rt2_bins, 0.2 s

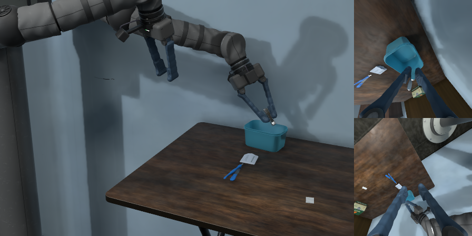R 632 71 285, -1 34 -94, -97 23 9, 32. L 787 382 98, 56 6 -83, 49 78 39, 10. Camera 1487 -1040 678, -56 75 -35, 80 59 0

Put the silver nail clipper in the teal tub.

0 128 128 128 128 128 128 190 128 128 110 128 128 128 255
